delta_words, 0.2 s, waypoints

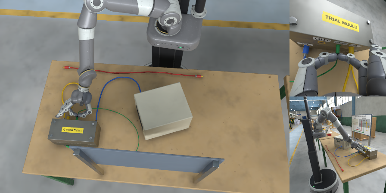R -436 1463 528, -32 72 -61, -94 -34 8, 0, tips 0 -13 158, 30 106 172, 0 9 161, -30 95 176. Base. Camera 2408, -3 91 40, 100 3 0

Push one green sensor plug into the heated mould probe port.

R down 1 away 1 tipaway 0t500515490i500502499m500476484r500501500 B500500500
